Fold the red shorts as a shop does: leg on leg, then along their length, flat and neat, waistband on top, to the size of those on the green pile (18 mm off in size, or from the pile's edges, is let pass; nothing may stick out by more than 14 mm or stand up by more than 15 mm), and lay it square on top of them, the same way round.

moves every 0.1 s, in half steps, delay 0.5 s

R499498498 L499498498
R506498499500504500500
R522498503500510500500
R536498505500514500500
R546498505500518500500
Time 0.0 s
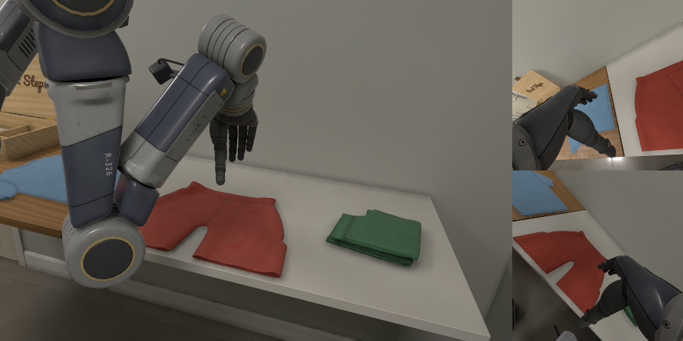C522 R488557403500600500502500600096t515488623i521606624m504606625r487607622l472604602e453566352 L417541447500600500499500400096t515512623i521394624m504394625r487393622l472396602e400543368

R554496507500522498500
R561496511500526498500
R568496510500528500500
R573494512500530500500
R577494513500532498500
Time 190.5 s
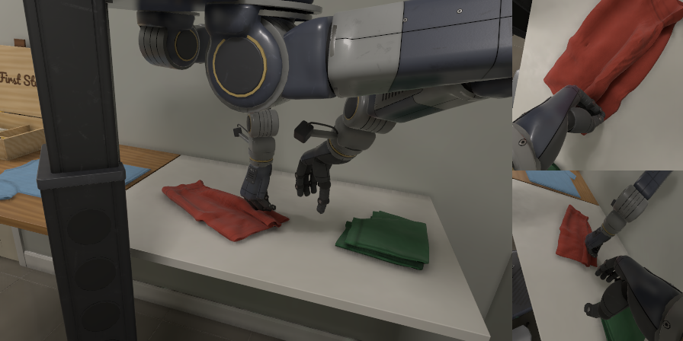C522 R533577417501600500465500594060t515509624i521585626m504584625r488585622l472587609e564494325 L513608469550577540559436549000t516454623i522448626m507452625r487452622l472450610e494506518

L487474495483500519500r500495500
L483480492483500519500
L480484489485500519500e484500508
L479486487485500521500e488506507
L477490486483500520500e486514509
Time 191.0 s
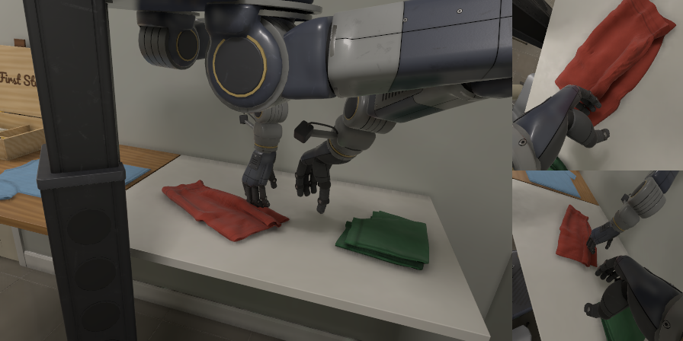C522 R533577417501600500465500594060t515509624i521585626m504584625r488585622l472587609e564494325 L512601469542584535565445553047t515484624i521422626m504422626r487424622l471422610e490498520

L475494486483500519500
L475498486486500517500
L477500486486500517500
L479502487486500517500
L480504489488500516500
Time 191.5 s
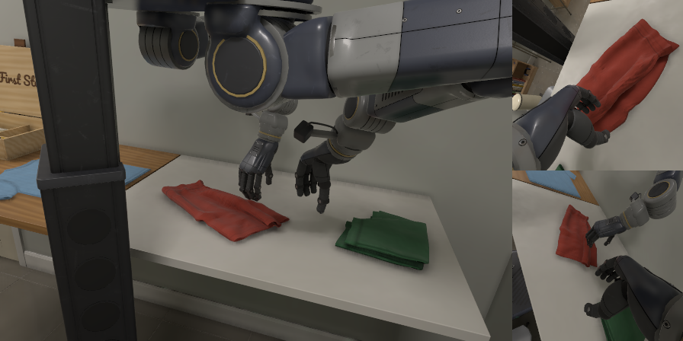C522 R533577417501600500465500594060t515509624i521585626m504584625r488585622l472587609e564494325 L507596466525595521573467560050t515486624i521420626m504420625r487420622l473419609e484496523

L482506491490500514500
L483506492491500512500
L487506493491500510500
hold
hold
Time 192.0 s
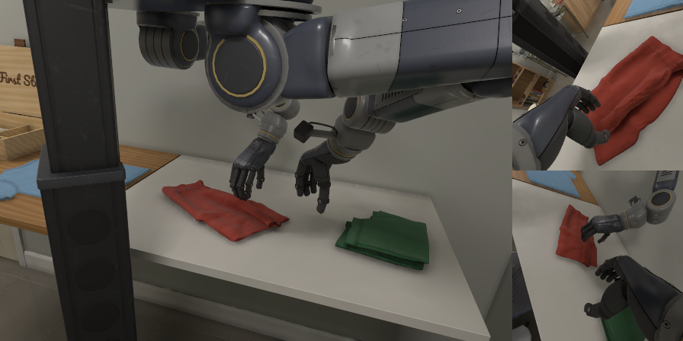C522 R533577417501600500465500594060t515509624i521585626m504584625r488585622l472587609e564494325 L500596462509599507577489563050t515486624i521420626m504420625r487420622l473419609e481503525

hold
L496502499500498500500
L494508501e502500499
L491512502
L491516502
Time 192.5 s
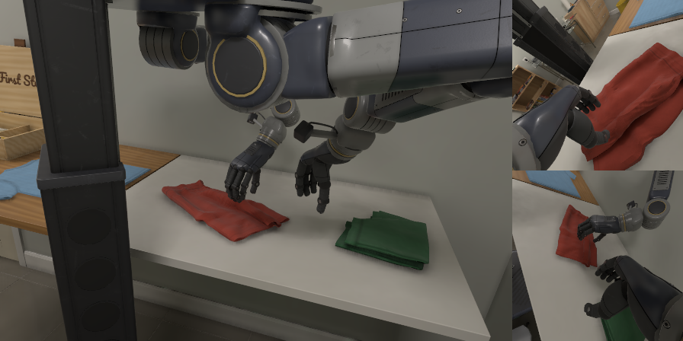C522 R533577417501600500465500594060t515509624i521585626m504584625r488585622l472587609e564494325 L497598460500600500578500563050t515486624i521420626m504420625r487420622l473419609e480508526

L491520502
L493522502
L493524502
L494526501
L496524501
L496522499e509508496
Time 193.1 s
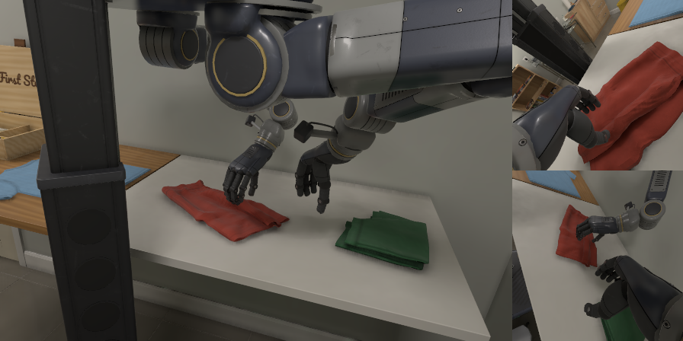C522 R533577417501600500465500594060t515509624i521585626m504584625r488585622l472587609e564494325 L496600461500600500577500564050t515486624i521420626m504420625r487420622l473419609e480509526

L496516499e507510496
L498512500e505508497
hold
hold
L498500500
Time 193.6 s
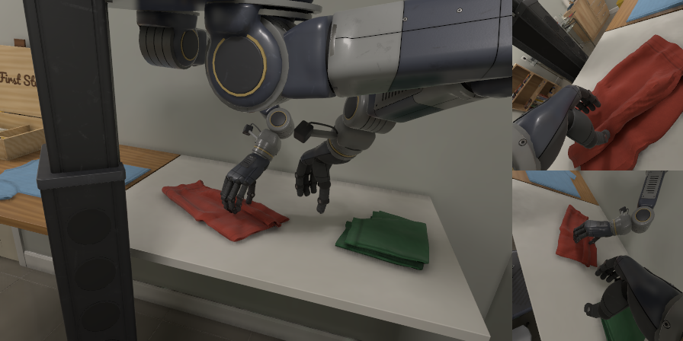C522 R533577417501600500465500594060t515509624i521585626m504584625r488585622l472587609e564494325 L495607461500600500577500564050t515486624i521420626m504420625r487420622l473419609e479513526

hold
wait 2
L498500500
L498502500
hold
hold
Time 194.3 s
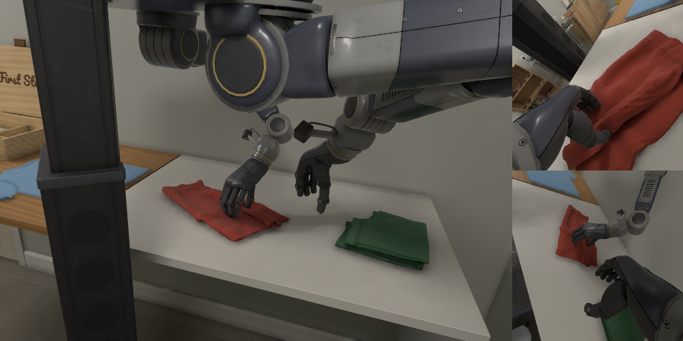C522 R533577417501600500465500594060t515509624i521585626m504584625r488585622l472587609e564494325 L495610461500600500577500564050t515486624i521420626m504420625r487420622l473419609e481515525

hold
L498500500
hold
L498502500
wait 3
L500498500t500508500i500492500m500492500r500492500l500492500
L502500500t500516500i500484500m500484500r500484500l500488498
L503502503t500523500i500481500m500477500r500481500l500484495
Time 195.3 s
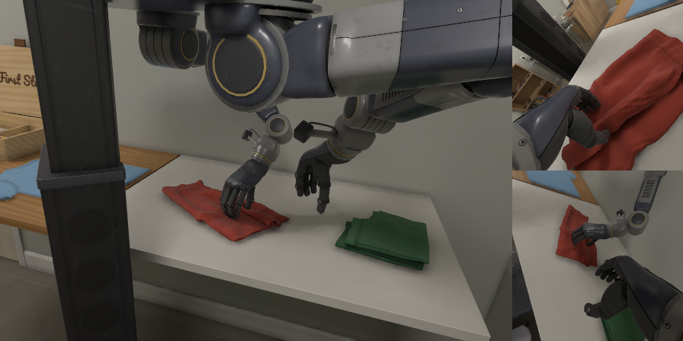C522 R533577417501600500465500594060t515509624i521585626m504584625r488585622l472587609e564494325 L495610461500600500577500564050t515486624i521420626m504420625r487420622l473419609e481515525

L503502503i500483499l500487494
L503500503m500490499r500490499
L501500502m500495499
L501502502t500501500m500498500
L503504505
L503502505m500501500
